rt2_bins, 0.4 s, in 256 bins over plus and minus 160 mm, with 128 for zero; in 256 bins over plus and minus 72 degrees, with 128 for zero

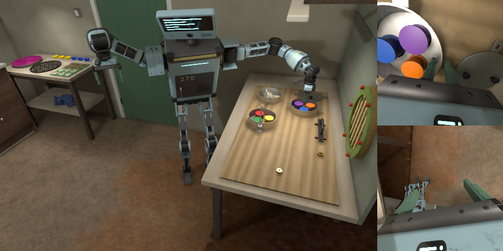R 379 -485 428, 0 0 -100, 0 -100 0, 110. L 246 743 60, 0 0 -100, -85 52 0, 22. Base. Camera 1635 -206 973, -81 7 -58, 14 99 -7

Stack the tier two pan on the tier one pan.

0 128 128 128 128 128 128 0 128 128 120 128 128 128 254 128 128 128
